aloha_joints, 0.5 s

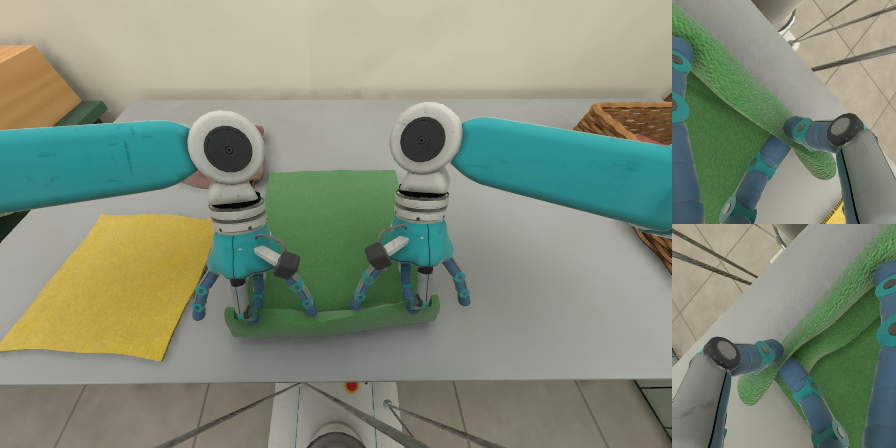R joints 34 19 -60 84 67 -102 61, 256 -104 60, -55 -2 -83, 83 3 -55, 1, tips 0 -10 122, 75 0 122, 0 4 118, -75 0 122. L joints 37 24 -67 88 74 -94 68, 242 110 59, -55 -1 -84, -84 -4 55, 0, tips 0 9 121, 76 0 122, 0 -4 118, -75 0 121. Torso joints 591. Base. Head 0 54. Camera 149 0 395, 58 0 -81, 0 -100 0
[0.646, 0.419, -1.177, 1.544, 1.291, -1.642, 1.186, 0.00, 0.000, 0.009, 0.121, 0.076, 0.000, 0.122, 0.000, -0.004, 0.118, -0.075, 0.000, 0.121, 0.595, 0.326, -1.049, 1.464, 1.174, -1.783, 1.063, 0.00, 0.000, -0.010, 0.122, 0.075, 0.000, 0.122, 0.000, 0.004, 0.118, -0.075, 0.000, 0.122, 0.591, 0.000, 0.000, 0.000, -0.001, 0.950]

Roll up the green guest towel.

[0.710, 0.278, -1.152, 1.106, 1.448, -1.725, 0.924, 0.00, 0.000, -0.011, 0.106, 0.076, 0.000, 0.121, 0.000, 0.020, 0.099, -0.076, 0.000, 0.121, 0.729, 0.194, -1.094, 0.985, 1.366, -1.795, 0.815, 0.00, 0.000, 0.011, 0.107, 0.075, 0.000, 0.122, 0.000, -0.020, 0.098, -0.076, 0.000, 0.122, 0.591, 0.000, 0.000, 0.000, -0.001, 0.949]
